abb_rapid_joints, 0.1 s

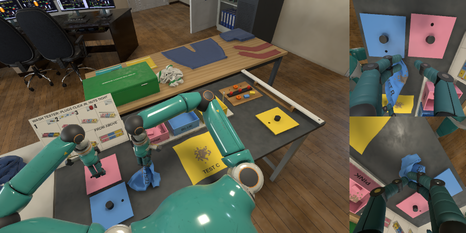R joints 143 38 -72 103 117 -93 -42, 363 57 165, -1 1 -100, -78 62 1, 0, tips 0 -7 143, 12 7 145, -12 7 145. L joints 140 91 -81 117 -62 100 60, 418 258 175, 0 0 -100, 100 1 0, 26, tips 0 22 145, 12 -20 146, -12 -20 146. Torso joints 336. Base. Camera -85 67 850, 66 -24 -71, -42 -90 -9
T_ROB_R: MoveAbsJ [143.4,37.9,-72.3,103.4,117.4,-93.3,-42.4], vmax, fine, tool0;
T_ROB_R: g_MoveTo 0.0;
T_ROB_R: Set_thumb [0.0,-6.7,143.3];
T_ROB_R: Set_index [11.5,7.0,144.8];
T_ROB_R: Set_middle [-11.5,7.4,145.0];
T_ROB_L: MoveAbsJ [140.4,91.3,-80.6,117.5,-61.6,100.5,59.8], vmax, fine, tool0;
T_ROB_L: g_MoveTo 25.6;
T_ROB_L: Set_thumb [0.0,22.3,145.2];
T_ROB_L: Set_index [11.5,-20.4,146.3];
T_ROB_L: Set_middle [-11.5,-20.4,146.2];
Set_torso [336.1];
Set_base [0.0,0.0,0.0];

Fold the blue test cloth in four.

T_ROB_R: MoveAbsJ [140.3,40.3,-73.1,105.9,114.9,-92.4,-47.1], vmax, fine, tool0;
T_ROB_R: Set_thumb [0.0,-2.5,140.8];
T_ROB_R: Set_index [11.5,2.8,143.0];
T_ROB_R: Set_middle [-11.5,2.9,143.1];
T_ROB_L: MoveAbsJ [140.3,90.9,-80.5,118.1,-61.4,100.1,60.7], vmax, fine, tool0;
T_ROB_L: g_MoveTo 26.3;
T_ROB_L: Set_thumb [0.0,22.3,145.1];
T_ROB_L: Set_index [11.5,-20.7,146.4];
T_ROB_L: Set_middle [-11.5,-20.7,146.3];
